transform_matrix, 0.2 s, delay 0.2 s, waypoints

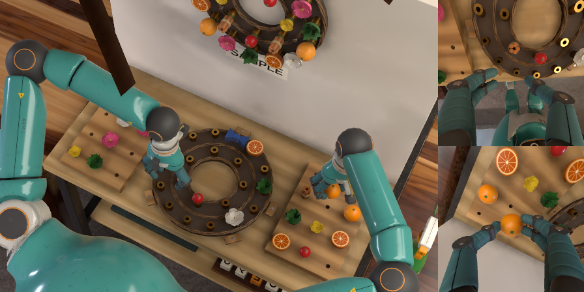R 542 -283 932, 7 7 -100, -64 77 0, 31, tips 0 -24 145, 12 24 147, -12 24 146. L 383 67 932, 0 0 -100, -13 -99 0, 45, tips 0 32 145, 12 -30 146, -12 -30 146. Base. Camera -285 -397 2428, 46 23 -86, 47 -88 2
right matrix: -0.763 -0.642 0.074 0.542 -0.639 0.766 0.067 -0.283 -0.100 0.004 -0.995 0.932; gripper: 0.031; thumb: 0.000 -0.024 0.145; index: 0.012 0.024 0.147; middle: -0.012 0.024 0.146
left matrix: 0.991 -0.131 0.004 0.383 -0.131 -0.991 0.003 0.067 0.004 -0.003 -1.000 0.932; gripper: 0.045; thumb: 0.000 0.032 0.145; index: 0.012 -0.030 0.146; middle: -0.012 -0.030 0.146
base: 0.000 0.000 0.000

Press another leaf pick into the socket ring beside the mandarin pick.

right matrix: -0.905 -0.416 0.088 0.561 -0.413 0.909 0.045 -0.153 -0.099 0.005 -0.995 0.959; gripper: 0.016; thumb: 0.000 -0.022 0.144; index: 0.012 0.021 0.146; middle: -0.012 0.022 0.146
left matrix: 0.906 -0.424 0.006 0.376 -0.424 -0.906 0.000 0.182 0.005 -0.003 -1.000 0.932; thumb: 0.000 0.032 0.146; middle: -0.012 -0.029 0.146
